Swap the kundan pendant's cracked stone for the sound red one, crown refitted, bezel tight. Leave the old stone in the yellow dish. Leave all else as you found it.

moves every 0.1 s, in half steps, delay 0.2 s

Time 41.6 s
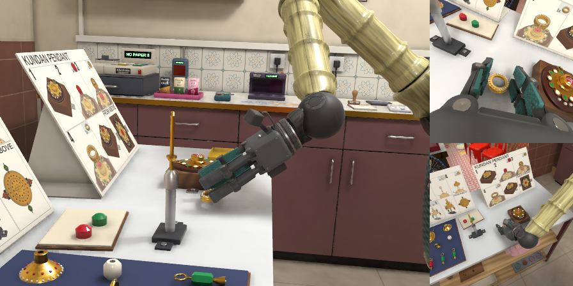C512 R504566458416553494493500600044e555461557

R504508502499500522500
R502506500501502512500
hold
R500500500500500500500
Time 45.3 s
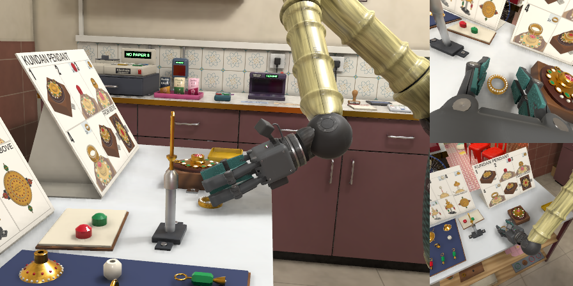C512 R504566459411546494493500600056e555460552

R496452506503498466500e532478551
R495456514503498466500e526488551
R491462526503498466500e518498557
R488468539502496464500e511510564
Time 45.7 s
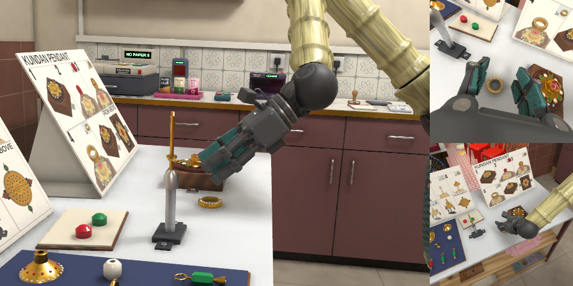C512 R504557460426567494492500600056e563455564

R486480549504496464500e501522566
R486492555505498466500e493532562
R485498559505500466500e489538559
R485502563505498466500
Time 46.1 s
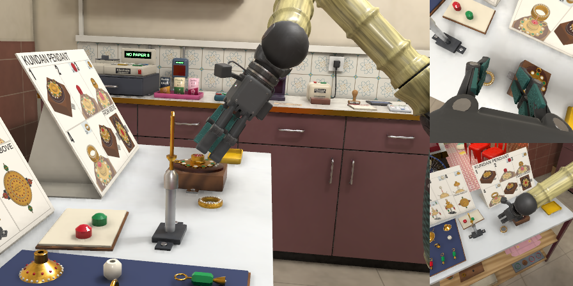C512 R502550467447585494489500599056e565456577

R485504563505498466500
R487506559505500466500
R486508549507500466500e479540521
R488508543507498466500
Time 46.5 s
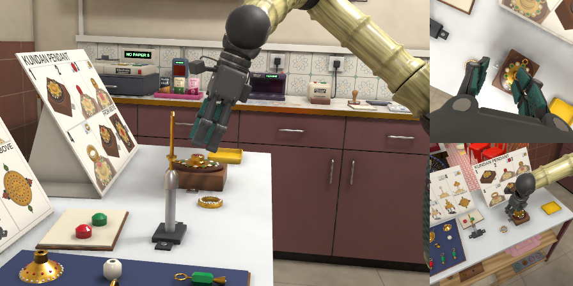C512 R499549481471596496488501599056e563465589

R489506530505498472500
R495504520505500480500
R498502508503500488500
hold
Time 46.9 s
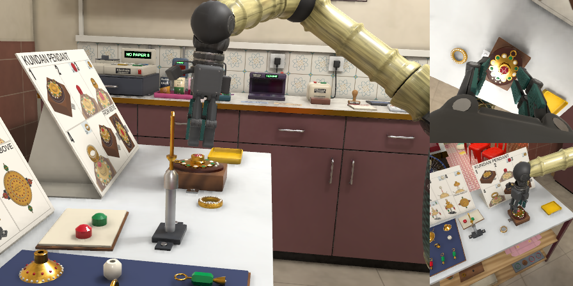C512 R496551490495600498487501599056e559472593

R500502500
hold
R500502500
R500520500
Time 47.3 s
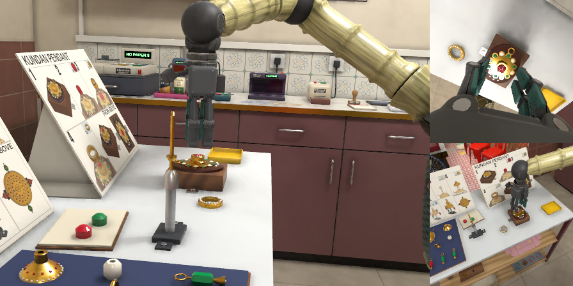C512 R496551491500600500487500599056e558473592

R500536500500500500486
R500536498
R500528498
R502516500
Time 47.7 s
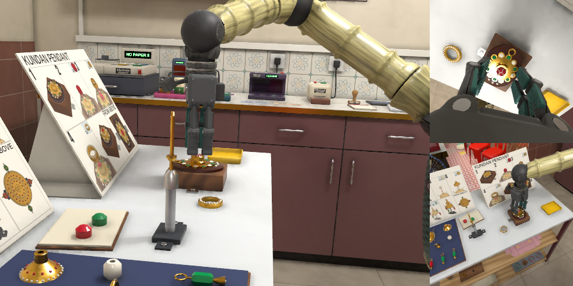C512 R496556491500600500487500599052e557475592

hold
R500500500
Re496506502
hold
